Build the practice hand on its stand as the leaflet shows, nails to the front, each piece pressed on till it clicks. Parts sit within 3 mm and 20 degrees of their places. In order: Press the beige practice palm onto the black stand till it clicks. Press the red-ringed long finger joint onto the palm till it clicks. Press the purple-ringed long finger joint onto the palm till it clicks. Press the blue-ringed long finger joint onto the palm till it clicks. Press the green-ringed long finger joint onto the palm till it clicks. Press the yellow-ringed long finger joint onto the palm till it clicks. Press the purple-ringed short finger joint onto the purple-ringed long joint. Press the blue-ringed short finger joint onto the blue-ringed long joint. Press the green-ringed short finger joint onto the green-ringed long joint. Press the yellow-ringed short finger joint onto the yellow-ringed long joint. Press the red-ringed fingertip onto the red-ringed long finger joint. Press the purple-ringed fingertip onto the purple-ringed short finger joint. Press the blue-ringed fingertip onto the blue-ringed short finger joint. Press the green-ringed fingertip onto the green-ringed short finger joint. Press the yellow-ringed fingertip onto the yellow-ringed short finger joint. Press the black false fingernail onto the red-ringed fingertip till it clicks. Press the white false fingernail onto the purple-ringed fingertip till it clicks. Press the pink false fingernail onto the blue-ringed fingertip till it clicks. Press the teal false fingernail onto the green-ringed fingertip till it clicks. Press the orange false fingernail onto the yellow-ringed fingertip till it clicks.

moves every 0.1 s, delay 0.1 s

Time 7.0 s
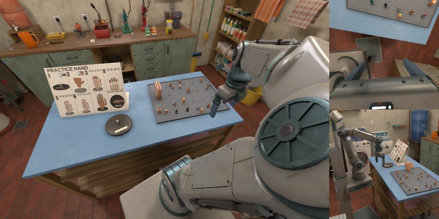C547 R560601342500600500586500551110e534524260

hold
R500498500
R500493500e500493500
R500485500e500484500
R500478500e500477500
R500473500e500477499
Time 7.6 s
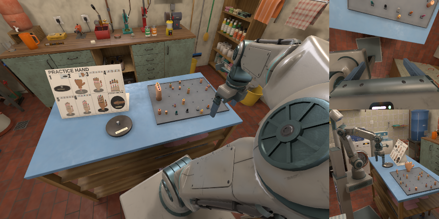C547 R560601342500600500586500551110e534525260

R500472500e500478499
R500475500e500478499
R500478500e500478500
R500479500e500478500
R500479500e500478500
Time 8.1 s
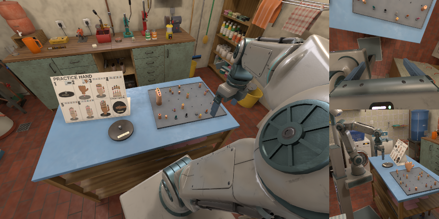C547 R560600342500600500586500551110e534525259

R500478500e500478500
R500478500e500478500
R500478500e500478500
R500479500e500478501
R500483500e500478501
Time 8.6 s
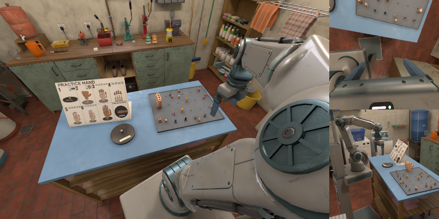C547 R560600342500600500586500551110e534525259

R500489500e500482502
hold
hold
hold
hold
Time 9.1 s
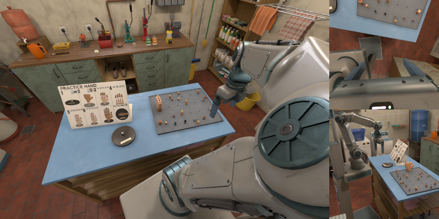C547 R560602342500600500586500551110e534524260

hold
hold
B503500492
B508500477
B514499456
B519499441
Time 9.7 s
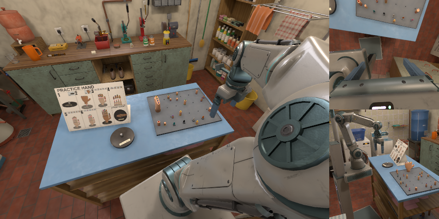C547 R560601342500600500586500551110e534524260

B522499433
B522499436
B519499443
B514499458
B507500478
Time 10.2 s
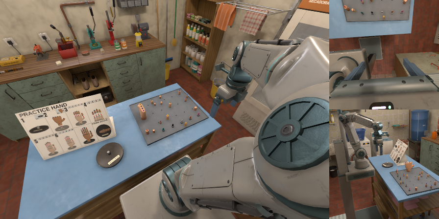C547 R560602342500600500586500551110e535524259

hold
hold
hold
hold
hold
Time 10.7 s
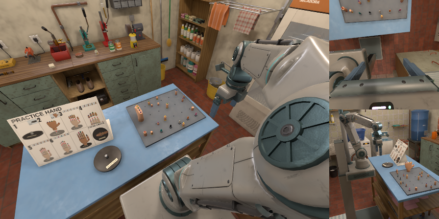C547 R560602342500600500586500551110e534524260

hold
R488500504501499501500
R474501508503499502500
R454501514506498503500
R440501519507498504500
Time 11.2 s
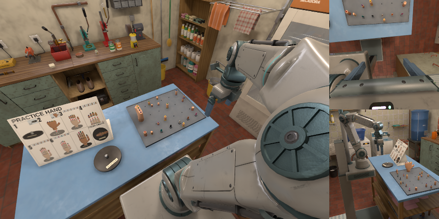C547 R553602344499600503585500552110e534524259

R431501522508497505500
R428502523508497506500
R427501523509497506500
R427501523509497507500
R426501523509497507500
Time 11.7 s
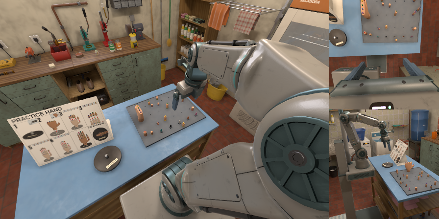C547 R518603355490598516583499556110e534524260

R426501523508497507500
R426501523508497506500
R427501523508497506500
R427501522509497507500
R431500521508497507500
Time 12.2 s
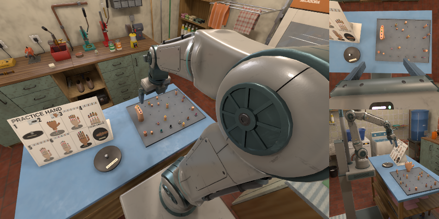C547 R482604366479594528580500560110e527521270

R443500517507497506500
R458500514505498504500
R478499508503499503500
R492499503
hold
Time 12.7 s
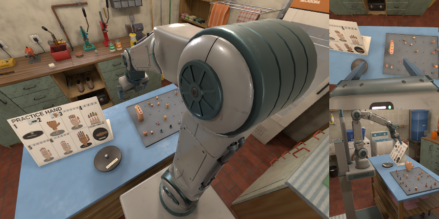C547 R460604373471589535578500562110e518520280

hold
hold
R499511506498501498500
R499523513495502496460
R496542524491504493460
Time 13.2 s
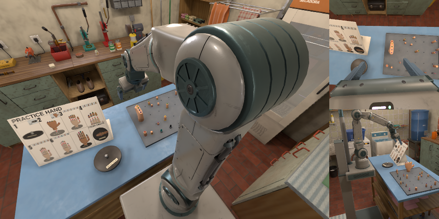C547 R460606374473590534579500562110e517520281

R495555531488505491460
R495565535486506490478
R495566536486506490500
R495565535486506490500
R495561533487506491500e453543561
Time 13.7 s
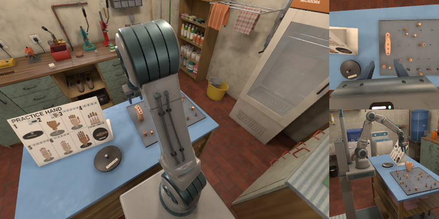C547 R458636390490598515584500554055e493527308

R496550527489505493500e464540549
R497536519492504495500e476532535
R500518510e489517518
R500506503
hold
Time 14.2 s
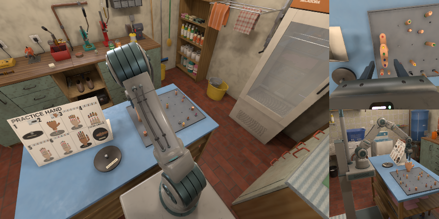C547 R457655400500600500587500548055e477544331

R499499499500500500500
R500500500
hold
R500506501
R499517503
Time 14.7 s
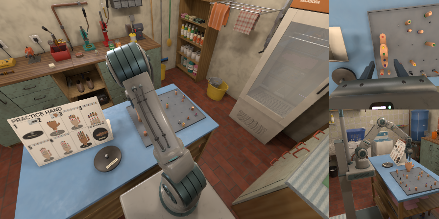C547 R457655400500600500588500548055e477544331

R498530504
R499538503
R500537501
R500530500
R500518500
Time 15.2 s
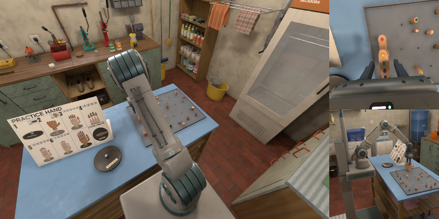C547 R456671401500600500588500548055e474551337

R500508500
hold
R500500500
R500500500500499500460
R500500500500499500460
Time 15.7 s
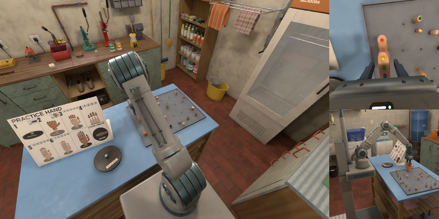C547 R456674401500600500588500548050e473554339

R500500500500500500465
hold
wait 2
R500487500
R499475497500502500500
R491469483500511500500
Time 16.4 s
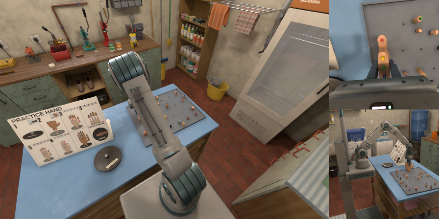C547 R456671401500600500587500549030e474551337

R481473465500520500500
R471481449500526500500
R467488441500528500500
R466493438499529500500
R465494439499528500500e484488454
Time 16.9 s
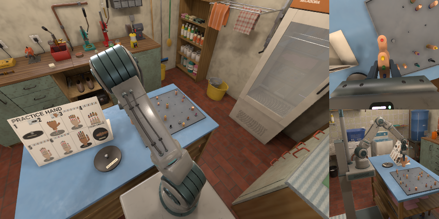C547 R446661383500600500598500517030e469542321

R465494438500528500500
R465494437500528500500
R465493438499529501500
R466494439499529501500
R466494441499529500500
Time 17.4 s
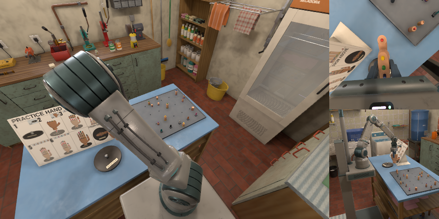C547 R429658352500600500595500468030e463537299

R470497445500529499500
R478507461500522500500
R488517479500513500500
R496515493
hold
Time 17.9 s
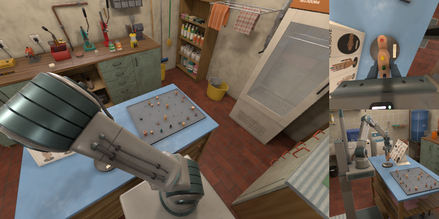C547 R416660329500600500574500433030e459538284

hold
hold
hold
R500501500
R502502500500501501500
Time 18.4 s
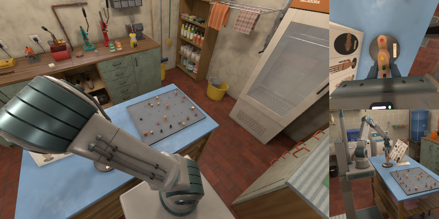C547 R416662329500600500574500432030e458539283

R503504501
R504505501500502500500
R502505500
R501505500
R500505500
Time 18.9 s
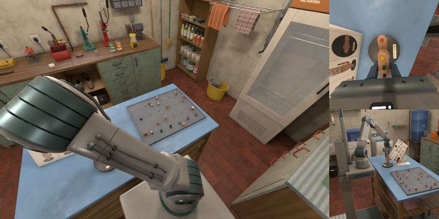C547 R417664329500600500572500431030e457539284

R501506500
R500506500
R500506500
R500506500
R500506500
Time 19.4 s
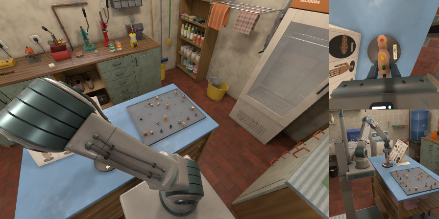C547 R417667329500600500572500431030e455541285

R500505500e495504500
R500505500e495504500
R500505500e496504501
R500506500e497503502
R500506500e497503502
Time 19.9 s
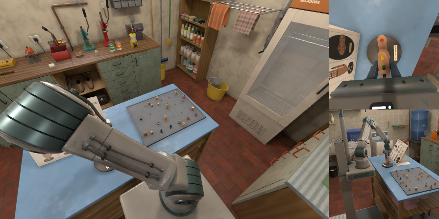C547 R417670329500600500572500431030e453543285

R500506500e497503503
R500509500e496504504
R500511500e495505504
R500513500e494506504
R499514500e494507505
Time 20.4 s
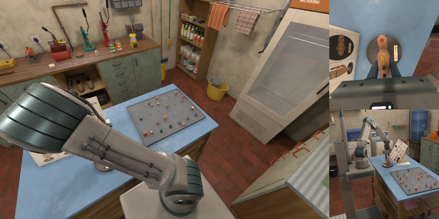C547 R416671329500600500572500431030e452543286

R499500501e501499500
hold
hold
hold
hold
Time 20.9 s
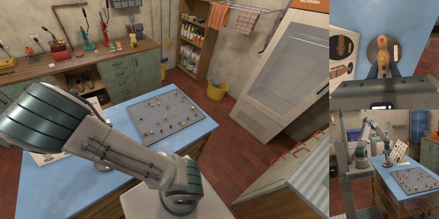C547 R417671329500600500572500431030e452543285

hold
R500500500
hold
hold
hold
R500500500500500500512
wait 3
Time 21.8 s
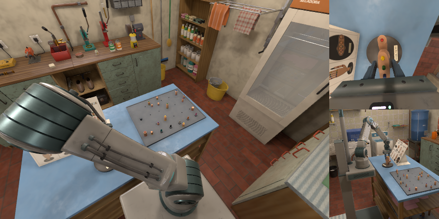C547 R417671329500600500572500431042e452543285

R500498500
R500487500499499500500
R501475501499496500500
R506465504500479501500
R512463509501460501500
R521471517501449500500
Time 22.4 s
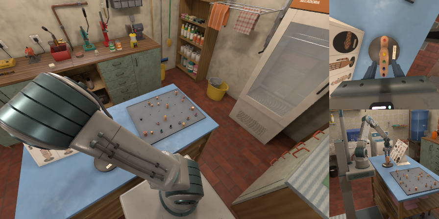C547 R418661330499600500584500445042e458539285

R527483523500447500496
R527495522500446500500
R524502520500445500500
R525508519501445500500
R528512523501446500500
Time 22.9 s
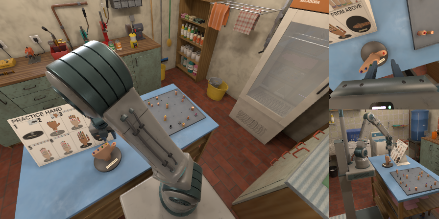C547 R431656340499600499590501544038e473531298

R534516527501446500500
R538520530500445500500
R539521531500445500500
R539522532501445500500
R540522532501445500500
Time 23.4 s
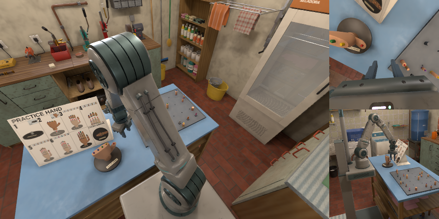C547 R449665355499600499516501599038e480533315

R539521531501446499500
R535519528500447499500
R529517523500449500500
R521518517500461500500
R515520511501475500500
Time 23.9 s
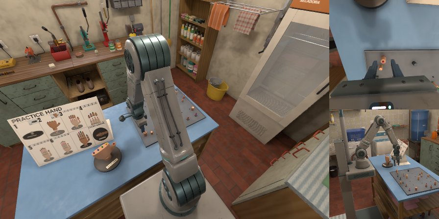C547 R464674367499600499439501579038e490538330

R508515506501488500500
R503506502
hold
hold
hold
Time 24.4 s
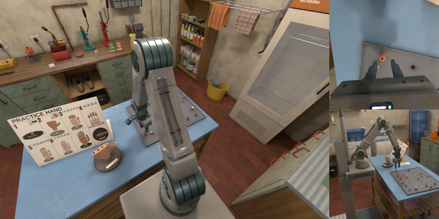C547 R467679369499600500427500568038e492541336

R500507496
R500514493500500499500
R499524494
R499528498
R500526500
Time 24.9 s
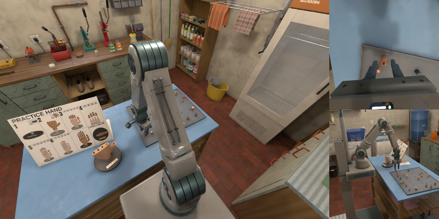C547 R467685367500600499427501569038e489544338

R501518500
R501509500
hold
hold
R500500500500500500462
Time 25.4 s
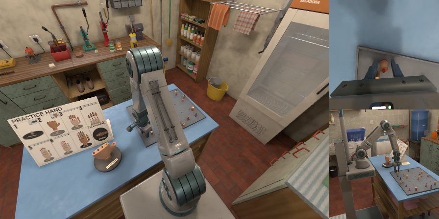C547 R467692367500600499427501569038e485550342

hold
hold
hold
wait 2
R500488500
R499475499
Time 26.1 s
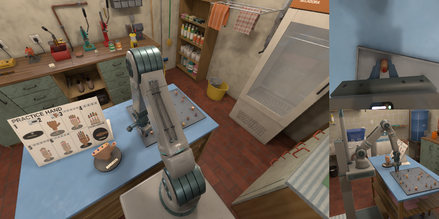C547 R467692367500600499427501569021e485550342

R493460494e510473472
R483454488e507470465
R467458478e498475462
R455468469499500500500e488482465
R448474465
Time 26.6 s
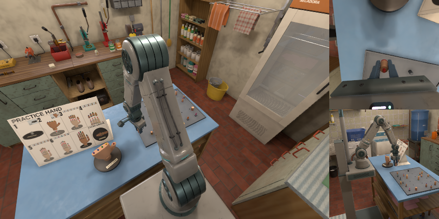C547 R458672361500600500427500569021e488538329

R447475464
R449476465
R452477467500500501500
R462485475
R475493483
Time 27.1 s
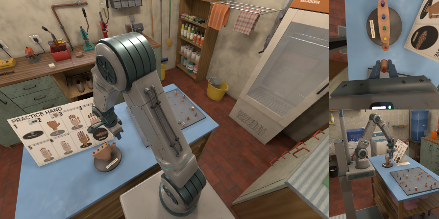C547 R432660343500600499427500569021e480533313

R488499492
hold
hold
hold
hold
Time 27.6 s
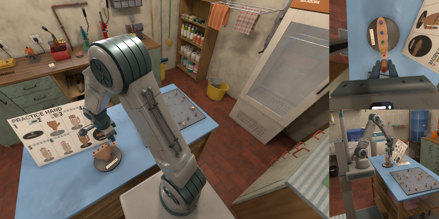C547 R428660340500600499427501569021e478533312

R497507498
R495514497
R496518498
R498516499
R500513500
R501511500
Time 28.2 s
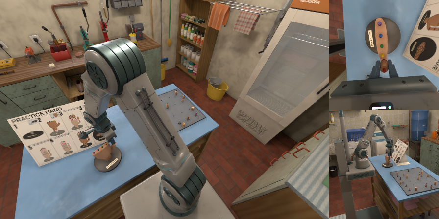C547 R427666339500600499427501569021e474536314

R500509501
R501509500
R499510501
R499512501
hold
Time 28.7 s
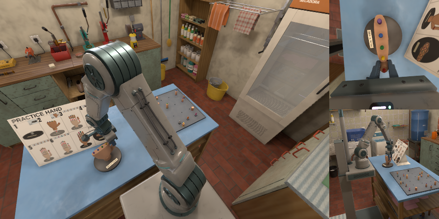C547 R427670340500600499427501569021e472538316

hold
R500504500
R500501500500500500512
R500500500
hold
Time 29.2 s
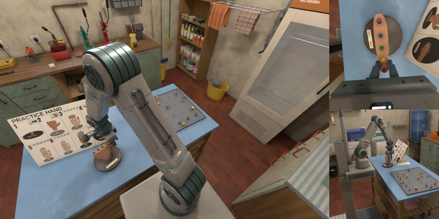C547 R427670339500600499427501569033e472538316

hold
R500497500
R500486500
R501471501
R506452505
R513442511
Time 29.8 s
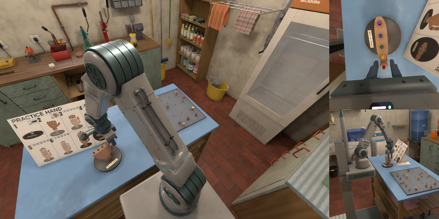C547 R427665339500600499427501569033e475536314

R527453526
R541473541
R550495551
R552508553
R552515551e510507525
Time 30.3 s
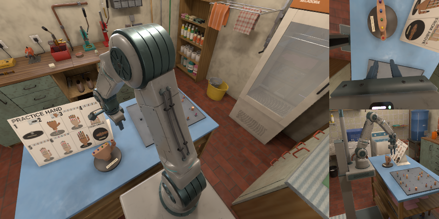C547 R442647355500600499427500569033e491528311

R552517552e509509528
R552517552e511512531
R552517552e514515533
R552517551
R552517551
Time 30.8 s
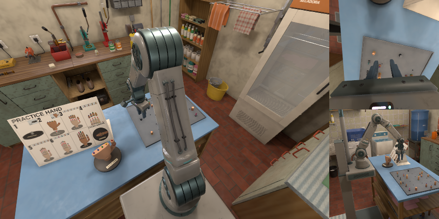C547 R468655381500600499427501568033e497533326

R552517552
R551516552
R551516552
R551516551
R552517552
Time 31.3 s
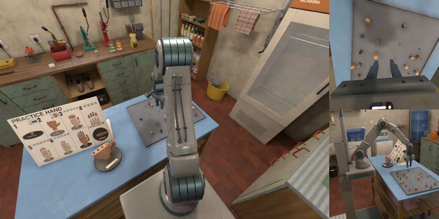C547 R497665409499600499427500569033e510548347

R552517552
R551517551
R550517551
R550516551e521550529
R548515549
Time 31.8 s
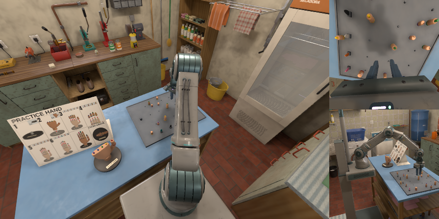C547 R522673435499600499427500569033e523569363

R539513540
R528509529
R514505515
R504501506501500499500
hold
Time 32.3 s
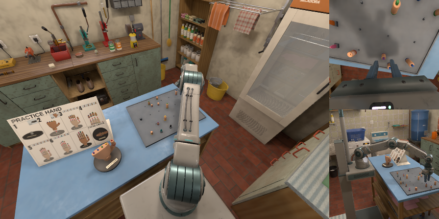C547 R538678450499600499427500569033e529586369

hold
hold
R499507498
R498516496
R498525496
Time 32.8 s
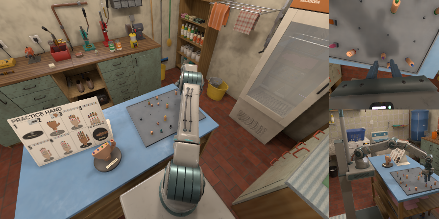C547 R538679450500600500427500569033e529586369

R499528499
R500525500
R500518500
R500509500
hold
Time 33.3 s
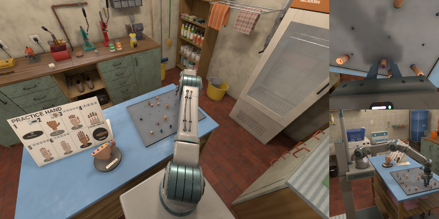C547 R537691449500600500427500569033e529592371

hold
R500499500500500500467
hold
hold
hold
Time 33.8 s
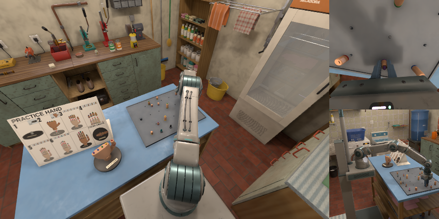C547 R537691449500600500427500569015e529592371

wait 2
R500488500
R498474498
R491461491
R481459480
R468467467
